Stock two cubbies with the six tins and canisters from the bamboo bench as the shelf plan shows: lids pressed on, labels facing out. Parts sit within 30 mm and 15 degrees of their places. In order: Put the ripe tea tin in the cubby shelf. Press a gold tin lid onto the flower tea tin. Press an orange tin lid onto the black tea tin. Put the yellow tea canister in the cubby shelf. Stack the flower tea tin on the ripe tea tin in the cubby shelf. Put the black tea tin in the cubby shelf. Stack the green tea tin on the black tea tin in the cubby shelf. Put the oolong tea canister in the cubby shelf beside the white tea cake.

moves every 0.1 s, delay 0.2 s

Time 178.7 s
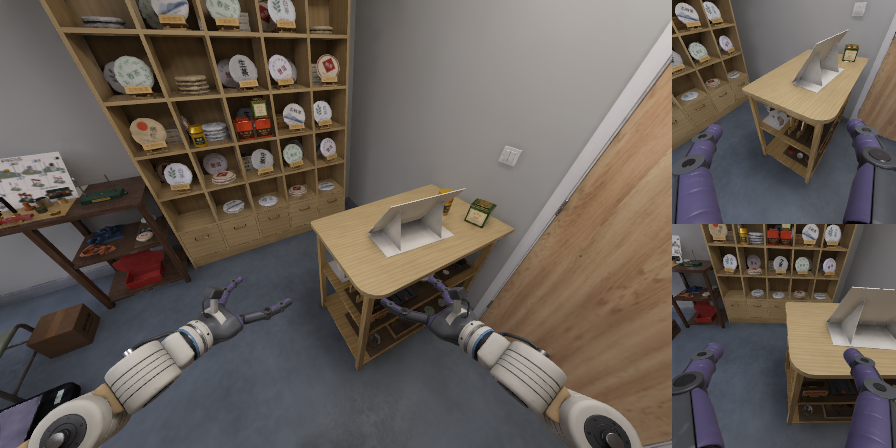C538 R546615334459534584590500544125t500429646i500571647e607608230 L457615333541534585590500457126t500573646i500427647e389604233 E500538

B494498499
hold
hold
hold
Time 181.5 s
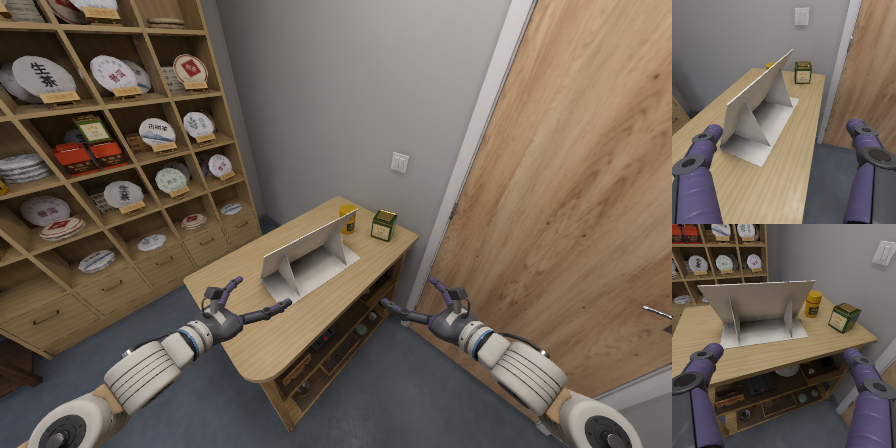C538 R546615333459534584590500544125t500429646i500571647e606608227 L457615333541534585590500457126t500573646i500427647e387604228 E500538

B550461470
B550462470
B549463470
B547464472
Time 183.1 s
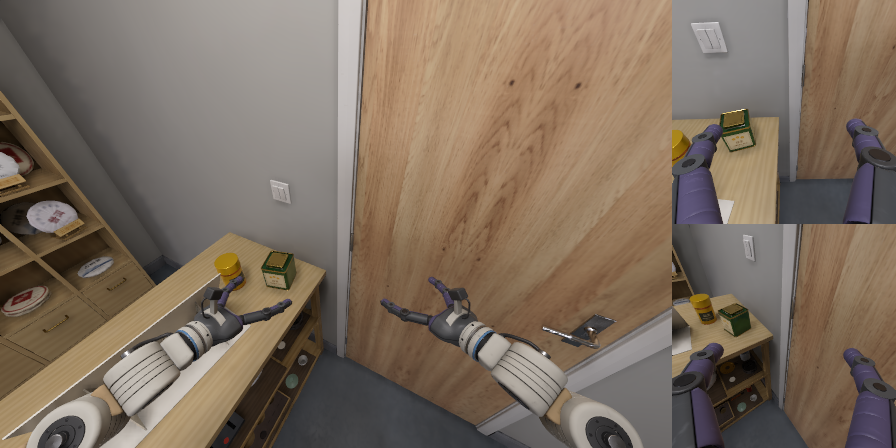C538 R546615333458534584590500544125t500429646i500571647e607608228 L457615333541534585590500457126t500573646i500427647e388604230 E500538

B510493494
B506496496
hold
hold
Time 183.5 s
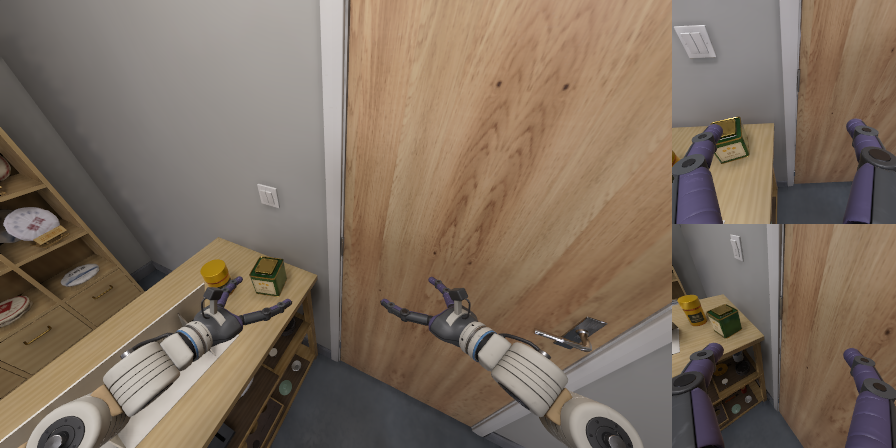C538 R546615333458534584590500544125t500429646i500571647e607608228 L457615333541534585590500457126t500573646i500427647e389604231 E500538

hold
hold
hold
hold
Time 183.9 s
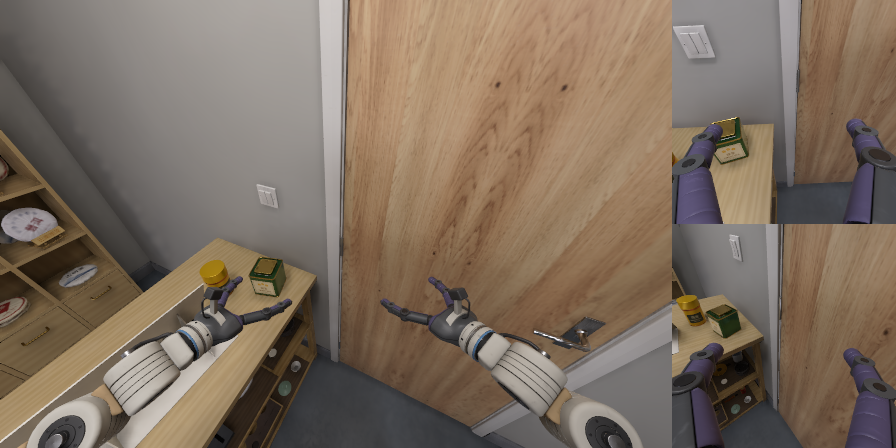C538 R546615334459534584590500544125t500429646i500571647e608608229 L457615333541534585590500457126t500573646i500427647e389604232 E500538

hold
hold
hold
R500502499e499504500 L500502499e502505500
R500509499e498511500 L500509499e504512498
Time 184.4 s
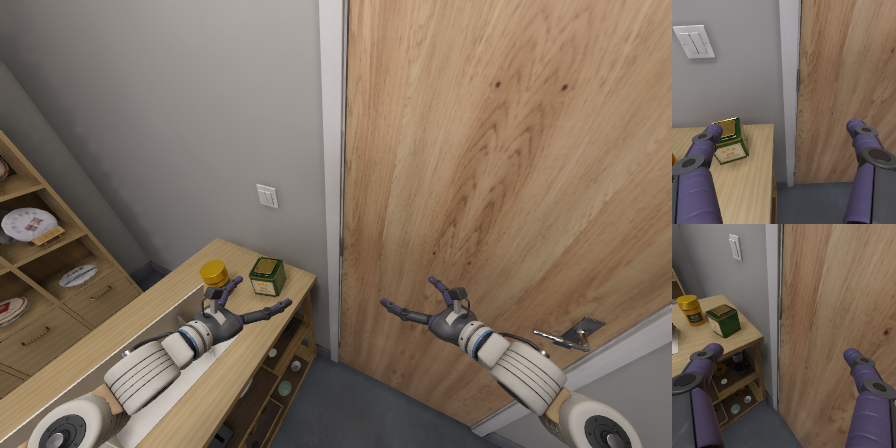C538 R546615334459534584590500544125t500429646i500571647e608608229 L457615333541534585590500457126t500573646i500427647e389604232 E500538

R500515499e497518500 L500515499e504520498
R500521499e496522499 L500521499e505524497
R500525499e495523497 L500525499e506525495
R500524499e496522497 L500524498e505524496
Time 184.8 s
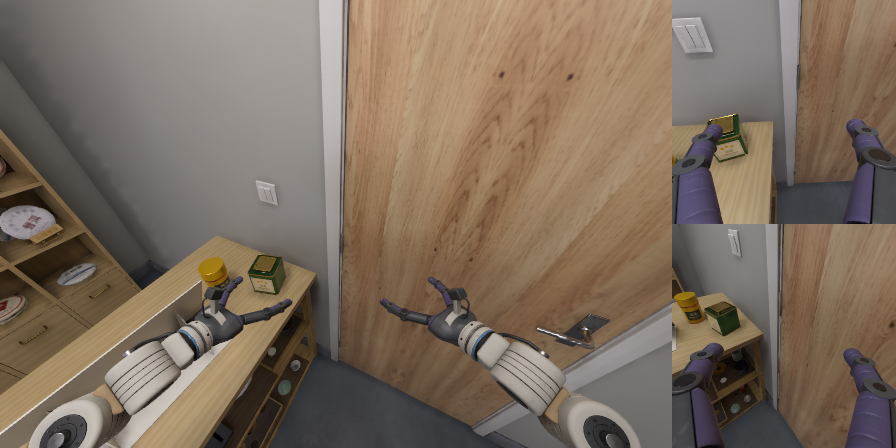C538 R546616334459534584590500544125t500429646i500571647e606608228 L457616333541534585590500457126t500573646i500427647e391604231 E500538

R500520498e498521499 L500520498e503522498
R500518498e499521500 L500518499e502522500
R500518499e499521500 L500518499e502522500
R500519499e499521500 L500519499e502522500
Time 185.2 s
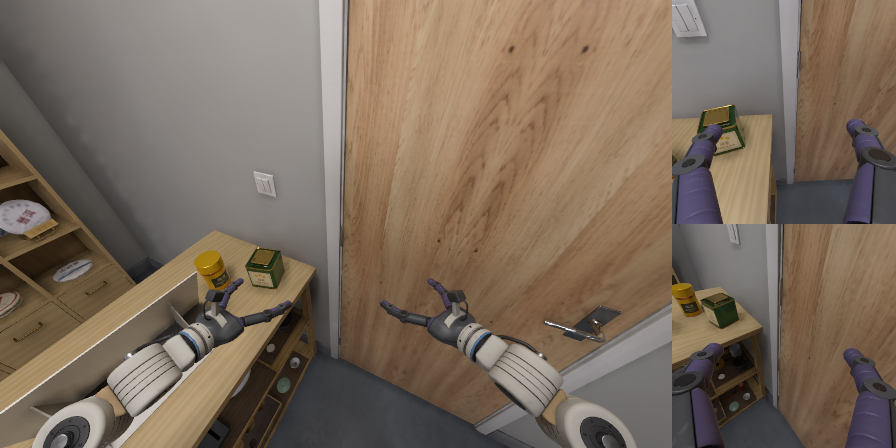C538 R546617333458534584590500544125t500429646i500571647e605610227 L457617333541534585590500457126t500573646i500427647e393606230 E500538

R501520499e499521500 L501520499e503522499
R501520499e498522500 L501521499e503523499
R500518499e499521501 L500518499e502522499
R499519499e499521500 L500518499e503522499
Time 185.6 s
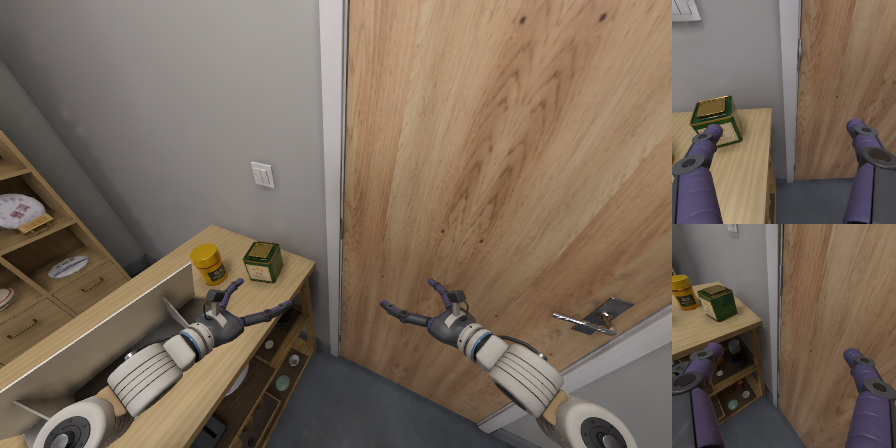C538 R546617333459534584590500544125t500429646i500571647e604609227 L457617333541534585590500457126t500573646i500427647e394606229 E500538

R500519499e498521500 L500518499e503522499
R500514499e500520502 L500514499e501521501
R500507499e501515503 L500508498e501516501
hold
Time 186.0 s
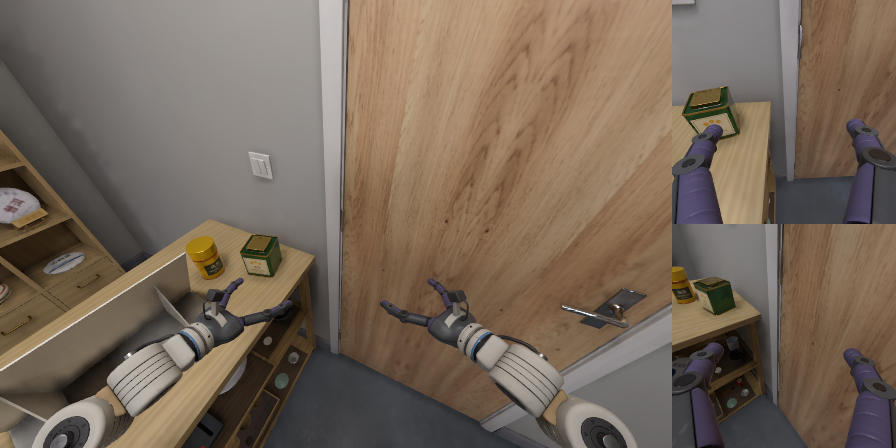C538 R546616333459534584590500544125t500429646i500571647e604610227 L457616333541534585590500457126t500573646i500427647e395607228 E500538

R500499499
hold
hold
hold
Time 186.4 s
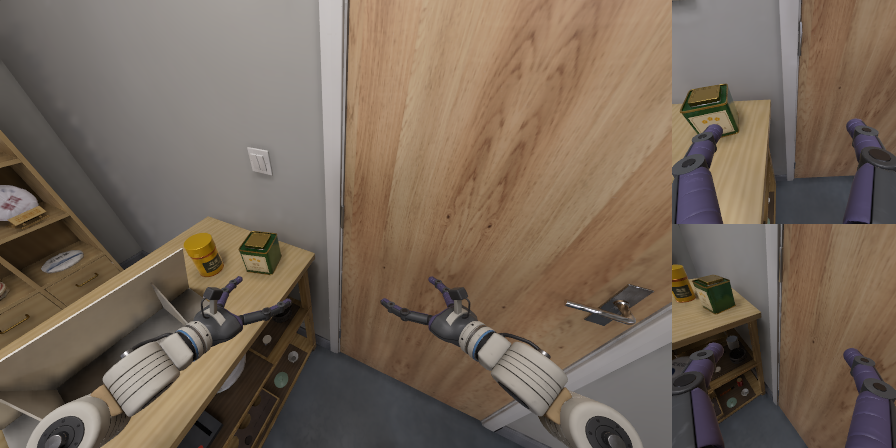C538 R546615333459534584590500544125t500429646i500571647e604610227 L457615333541534585590500457126t500573646i500427647e395608228 E500538

L497499505500499500500
L492500511501498500500
L486501520502496500500
L481502529502494499500
L476502537502492499500
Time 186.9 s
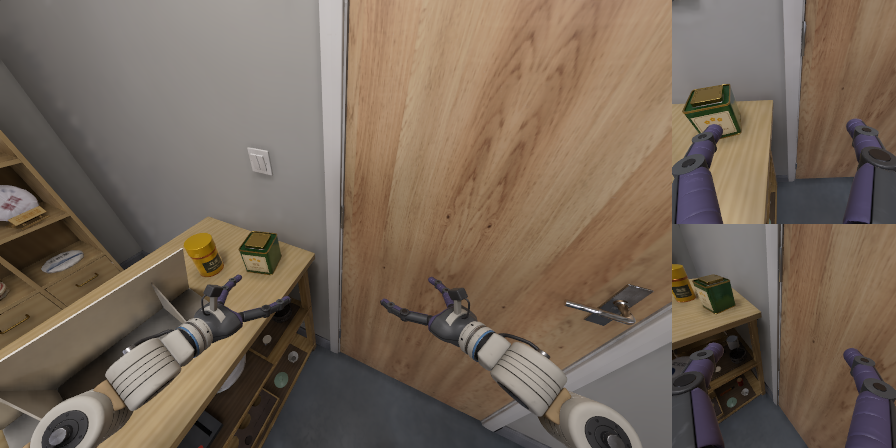C538 R546615333459534584590500544125t500429646i500571647e604610228 L453616338538533586592500460126t500573646i500427647e395608231 E500538

L472502541502491500500
L471503542503491500500
L471503543503491499500
L472502541503491499500
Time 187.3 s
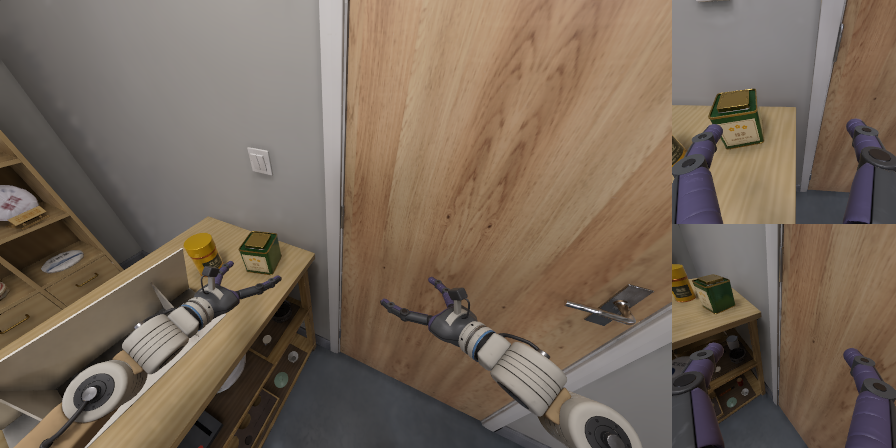C538 R546615333459534584590500544125t500429646i500571647e604610227 L443617353529530591595500470126t500573646i500427647e398609241 E500538

L476501535502492500500
L481501527501493500500
L487500518501495500500
L494499509
